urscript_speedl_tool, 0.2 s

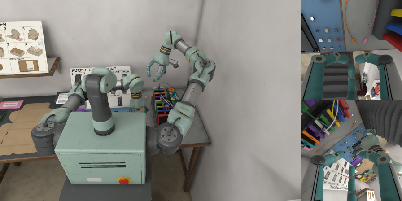R 30 638 938, -35 91 -24, -76 -42 -49, 43, tips 0 -30 147, 26 15 147, -26 15 147. L -53 845 806, 9 98 -20, 82 5 58, 19, tips 0 18 133, 15 -9 133, -15 -9 133. Base. Camera 1002, 1 66 75, 100 -2 0

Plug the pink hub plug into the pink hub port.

speedl(in_tool([-0.001, 0.002, 0.000, 0.00, 0.00, 0.00]), a=5) # right
rq_move(175) # right
set_thumb([0.000, 0.000, 0.000]) # right
set_index([0.000, 0.000, 0.000]) # right
set_middle([0.000, 0.000, 0.000]) # right
speedl(in_tool([0.001, -0.002, 0.000, 0.00, 0.00, 0.00]), a=5) # left
rq_move(221) # left
set_thumb([0.000, 0.000, 0.000]) # left
set_index([0.000, 0.000, 0.000]) # left
set_middle([0.000, 0.000, 0.000]) # left
set_base([-0.011, 0.034, -0.47])
